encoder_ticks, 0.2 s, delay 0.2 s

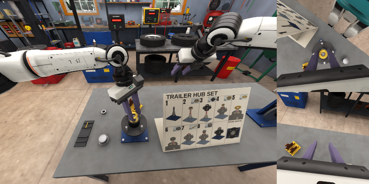R joints 124 49 -113 106 -98 67 58, 583 -241 1082, 57 0 -82, 0 -100 0, 50. L joints 99 21 -92 97 -70 82 -58, 393 1 982, -17 -18 -97, -73 68 0, 36. Torso joints 362. Base. Camera 153 -4 1338, 74 -3 -67, -5 -100 0
3456,2610,757,3253,934,2808,2709,50,3171,2287,997,3151,1254,2983,1386,36,362,0,0,2048

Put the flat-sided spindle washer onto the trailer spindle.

3456,2611,757,3254,934,2808,2709,50,3157,2286,989,3152,1240,2972,1378,28,362,0,0,2048
